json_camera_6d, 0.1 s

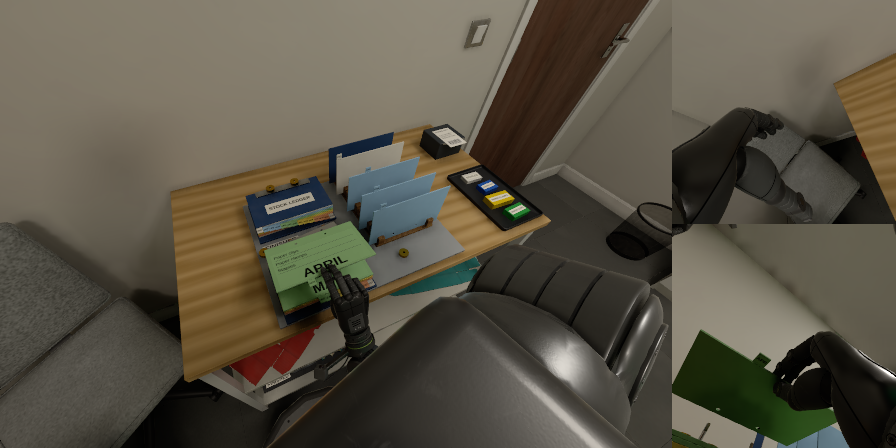R -18 110 607, -40 -77 49, 5 -56 -83, 0, tips 15 42 124, 24 55 126, 6 55 126, -10 43 55, -22 42 51. L -465 -39 320, 0 64 77, 62 61 -50, 96, tips 15 12 123, 21 -106 124, 4 -106 125, -13 -107 122, -28 -104 102. Base. Head -38 50. Camera 662, 0 -64 -77
{"right": {"position": [-0.018, 0.110, 0.607], "rotation": [-0.913, 0.310, -0.264, 0.050, -0.558, -0.828], "gripper": 0.000, "thumb": [0.015, 0.042, 0.124], "index": [0.024, 0.055, 0.126], "middle": [0.006, 0.055, 0.126], "ring": [-0.010, 0.043, 0.055], "little": [-0.022, 0.042, 0.051]}, "left": {"position": [-0.465, -0.039, 0.320], "rotation": [0.787, -0.473, 0.396, 0.617, 0.605, -0.503], "gripper": 0.096, "thumb": [0.015, 0.012, 0.123], "index": [0.021, -0.106, 0.124], "middle": [0.004, -0.106, 0.125], "ring": [-0.013, -0.107, 0.122], "little": [-0.028, -0.104, 0.102]}, "base": [0.000, 0.000, 0.000], "head": [-0.664, 0.873]}

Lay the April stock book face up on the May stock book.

{"right": {"position": [-0.017, 0.123, 0.619], "rotation": [-0.909, 0.311, -0.276, 0.086, -0.509, -0.857], "gripper": 0.000, "thumb": [0.017, 0.061, 0.117], "index": [0.022, 0.044, 0.122], "middle": [0.005, 0.045, 0.120], "ring": [-0.010, 0.043, 0.056], "little": [-0.022, 0.042, 0.051]}, "left": {"position": [-0.465, -0.039, 0.320], "rotation": [0.787, -0.473, 0.396, 0.617, 0.604, -0.504], "gripper": 0.096, "thumb": [0.015, 0.012, 0.123], "index": [0.021, -0.106, 0.124], "middle": [0.004, -0.106, 0.125], "ring": [-0.013, -0.107, 0.122], "little": [-0.028, -0.104, 0.102]}, "base": [0.000, 0.000, 0.000], "head": [-0.664, 0.873]}
